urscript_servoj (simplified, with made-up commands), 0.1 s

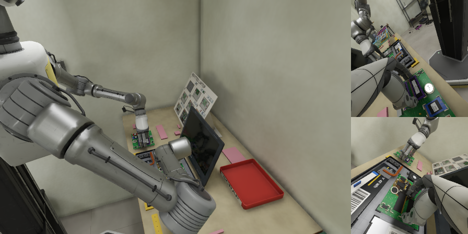R joints 38 43 -78 110 41 -38 7, 480 -52 875, 0 2 -100, 29 96 2, 52, tips 13 18 134, 25 85 135, 7 89 135, -11 47 61. L joints 20 52 -47 111 80 -66 -64, 439 229 874, 1 4 -100, 27 96 4, 59, tips 13 -15 134, 26 -89 136, 7 -91 136, -12 -46 60. Torso joints 908. Base. Camera 153 -720 1602, 40 75 -52, 86 -50 -6
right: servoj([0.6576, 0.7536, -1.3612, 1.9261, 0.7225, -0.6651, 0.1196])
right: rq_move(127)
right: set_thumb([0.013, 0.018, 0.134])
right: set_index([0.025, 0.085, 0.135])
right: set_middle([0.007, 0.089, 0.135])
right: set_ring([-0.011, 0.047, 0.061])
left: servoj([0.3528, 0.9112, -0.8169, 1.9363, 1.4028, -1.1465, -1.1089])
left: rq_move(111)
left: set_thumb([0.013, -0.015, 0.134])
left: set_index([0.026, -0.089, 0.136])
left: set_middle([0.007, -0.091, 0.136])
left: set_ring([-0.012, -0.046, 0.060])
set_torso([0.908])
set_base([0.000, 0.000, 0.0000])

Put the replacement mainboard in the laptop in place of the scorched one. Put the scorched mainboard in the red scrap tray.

right: servoj([0.6632, 0.7610, -1.3581, 1.9447, 0.7238, -0.6765, 0.1266])
right: rq_move(163)
right: set_thumb([0.015, 0.046, 0.127])
right: set_index([0.024, 0.073, 0.134])
right: set_middle([0.006, 0.073, 0.132])
left: servoj([0.3551, 0.9208, -0.8116, 1.9529, 1.4096, -1.1530, -1.0974])
left: rq_move(147)
left: set_thumb([0.015, -0.044, 0.128])
left: set_index([0.024, -0.076, 0.135])
left: set_middle([0.007, -0.075, 0.132])
